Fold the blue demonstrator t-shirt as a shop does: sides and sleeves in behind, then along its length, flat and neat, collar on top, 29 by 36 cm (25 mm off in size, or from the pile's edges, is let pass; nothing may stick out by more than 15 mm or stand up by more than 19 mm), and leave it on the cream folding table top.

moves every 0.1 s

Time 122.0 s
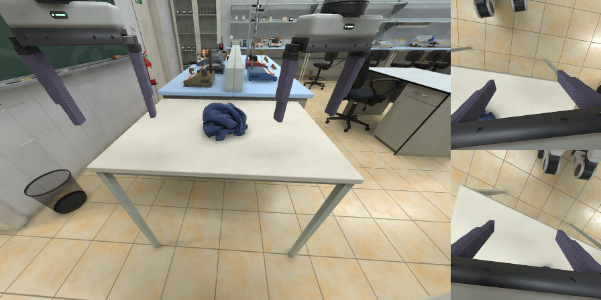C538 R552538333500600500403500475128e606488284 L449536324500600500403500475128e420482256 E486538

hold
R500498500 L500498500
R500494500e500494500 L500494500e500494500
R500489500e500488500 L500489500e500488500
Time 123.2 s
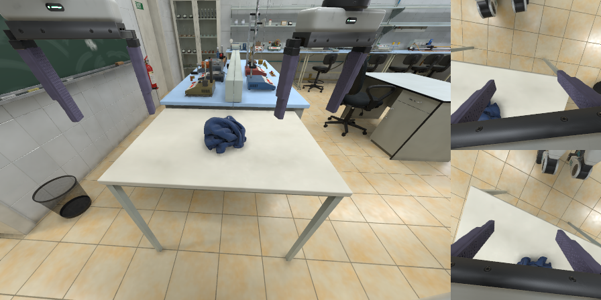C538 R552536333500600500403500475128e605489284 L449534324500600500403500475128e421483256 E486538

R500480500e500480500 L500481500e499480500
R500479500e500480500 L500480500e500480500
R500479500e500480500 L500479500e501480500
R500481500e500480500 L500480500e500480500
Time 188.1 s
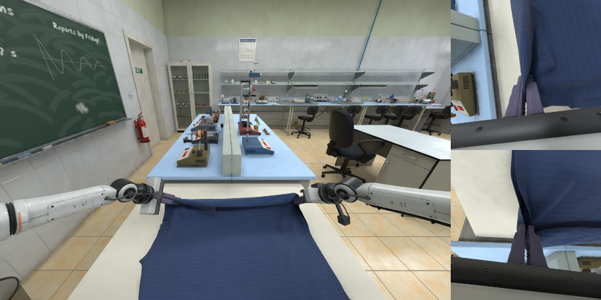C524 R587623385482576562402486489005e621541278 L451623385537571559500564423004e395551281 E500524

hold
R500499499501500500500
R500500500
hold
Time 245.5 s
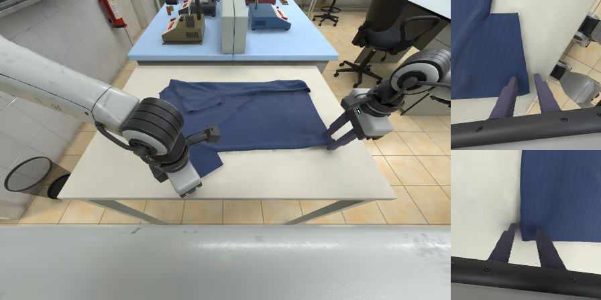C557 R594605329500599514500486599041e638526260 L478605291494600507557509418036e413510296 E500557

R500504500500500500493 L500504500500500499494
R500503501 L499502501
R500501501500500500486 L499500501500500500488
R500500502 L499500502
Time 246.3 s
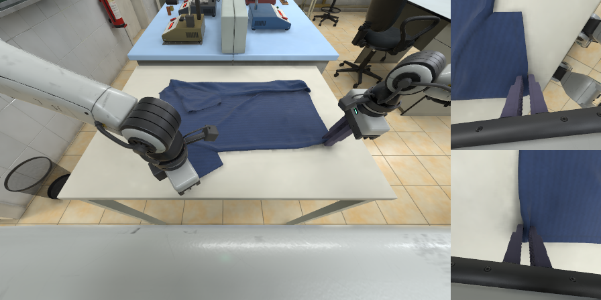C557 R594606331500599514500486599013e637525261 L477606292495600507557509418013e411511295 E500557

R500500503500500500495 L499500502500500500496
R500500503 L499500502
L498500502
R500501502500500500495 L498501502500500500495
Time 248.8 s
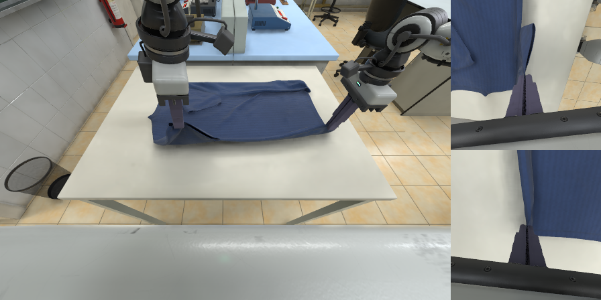C557 R594595338500600500500500600003e630520272 L476570319482598506521510403003e416498292 E500557

R500495508498500500500 L500481527500508504500
R500496508497500500500 L499482530499508504500
R500496508497500500500 L499485532499508503500
R500497509497500500500 L499490533500508503500
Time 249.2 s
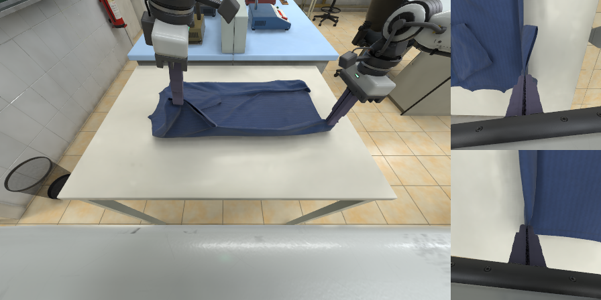C557 R594593342500600496500504600003e627519277 L475562332478597507508509401003e423496294 E500557

R500497509497500500500 L500493535500508503500
R500498509498500500500 L500497535501508501500
R500499509498500500500 L499502535501509499500
R499500508497500500500 L499506534501509498500
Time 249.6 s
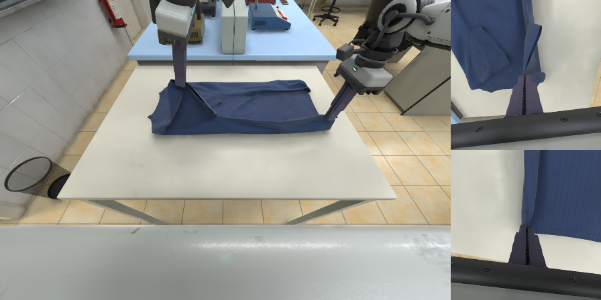C557 R594592346500600492500508600003e622519282 L475561347477597510496509400003e429499297 E500557

R499501508497500499500 L499510533501508498500
R500502508498500499500 L499513531502508498500
R500502508498500500500 L500515528502509498500
R500503507497500500500 L500516526502509498500
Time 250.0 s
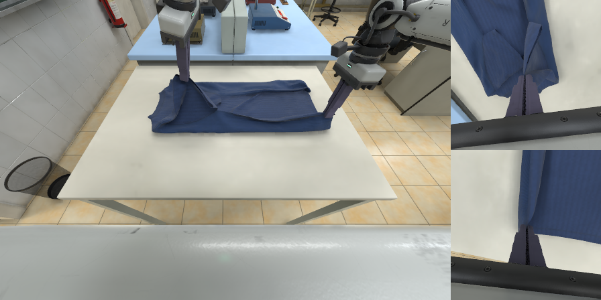C557 R593593349500599488500512599003e618520286 L475566361482597513483510402003e432504300 E500557

R500504507497500500500 L500516525501508498500
R500503506498500500500 L500517523501508498500
R500503506498500500500 L500517521501508498500
R500504506498500500500 L499516521501508498500
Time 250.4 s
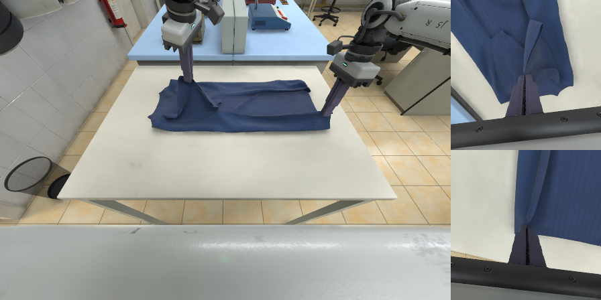C557 R593594352500599484500516599003e613521291 L474573371487598516472512405003e435510303 E500557

R500504506497500500500 L500516521501507498500
R500503505 L500517519501507498500
R500504504498500500500 L500517518501507498500
R500504503498500500500 L500518517501507498500
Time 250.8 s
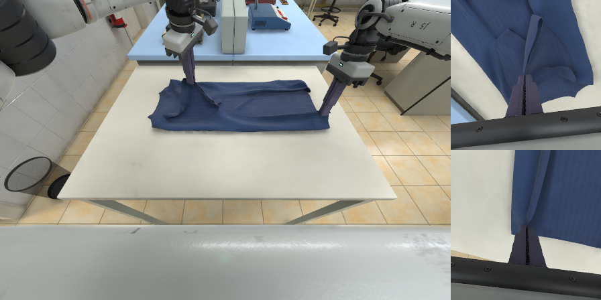C557 R593596354500598480500520598003e609523294 L474581379491598518462513409003e438516305 E500557

R500504503498500500500 L500518517501507498500
R500504503498499499500 L499518515501507499500
R500504503497500499500 L500519512501506499500
R500504502 L500519509501506498500
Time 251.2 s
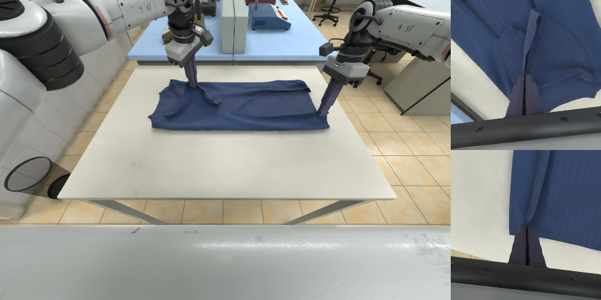C557 R593598356500597477500523597003e604525297 L474589386496598520453515413003e442523306 E500557

R500505501498500500500 L500519507501506498500
R500504501 L500518505501505499500
R500504501498500500500 L500516503501505499500
L500510501
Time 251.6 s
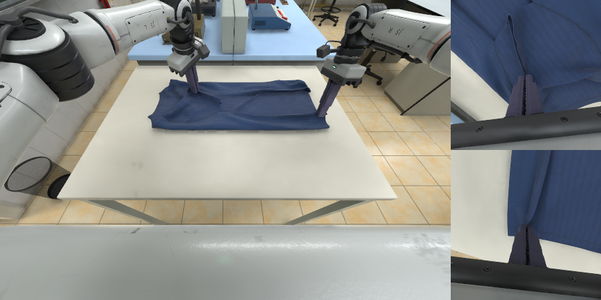C557 R593599356500597475500525597003e601527299 L474596388499598521447517417003e442527306 E500557

hold
hold
hold
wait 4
R501502502501500500500 L500502501
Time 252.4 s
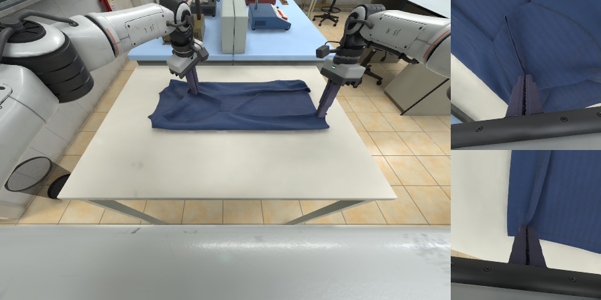C557 R593600356500597474500526597003e600527299 L474598388500598521446518418003e441528306 E500557

R501504503 L501503502
R501505504502500500500 L501504503
R501504504 L501504503501500500500
R501504504502500500500 L501504503
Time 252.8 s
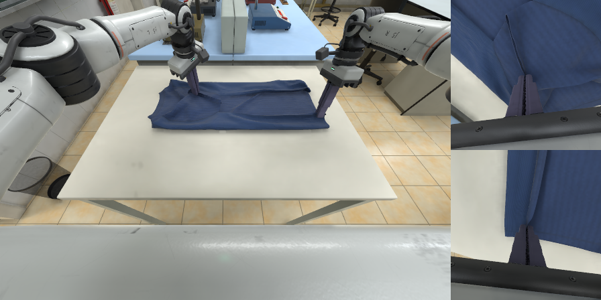C557 R594601358500597476500524597003e600528299 L474600389500598521446518418003e443529306 E500557

R500504505 L501503504
R501504504502500500500 L502503504
R501504504 L501504503501500500500
R501502503501500500500
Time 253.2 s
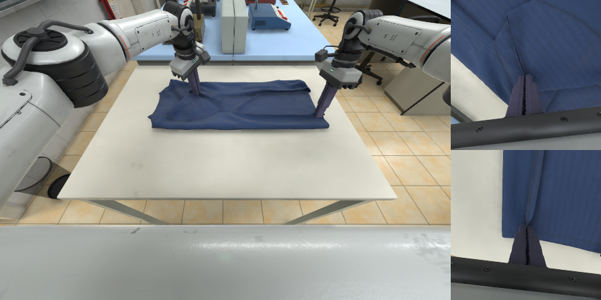C557 R594603360500598479500521598003e600528300 L475601391500598522446519418003e445530307 E500557

R499501501
hold
hold
R500500501500500500510 L500500501500500500510
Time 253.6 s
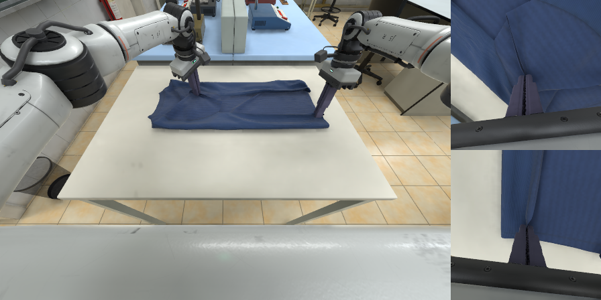C557 R594604360500598479500521598003e600529300 L475601391500597523446519418003e445530307 E500557

R500499501500500500511 L501500501500500500511
R500499501 L501500501
R500499501500500500507 L501499501500500500509
R500500502 L501499501
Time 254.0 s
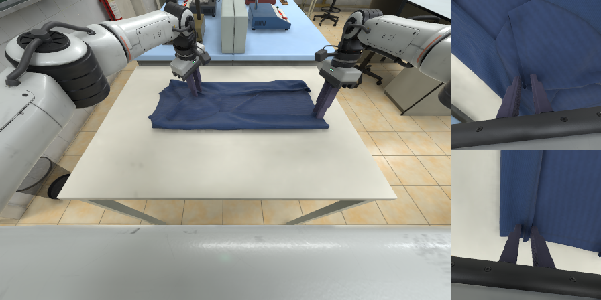C557 R594603360500598479500521598021e599529300 L475601391500597523446519418021e447531307 E500557

R500500503 L501500502
R499499505502500500500 L502500504501500500500
R500499507503500500503 L504499506503500500503
R501499509504500500500 L504498507503500500500
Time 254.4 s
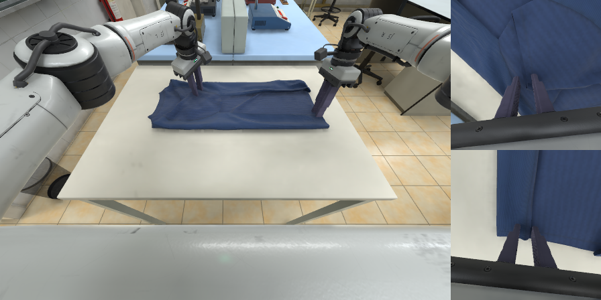C557 R594603362500598481500519598024e598529300 L476601393500597524446521418024e448531307 E500557

R500500511504500500500 L503498507503500500500
R500500510504500500500 L504499507503500500500
R500499509504499500500 L503497506503500500500
R501494506505496500500 L499493501503500500500
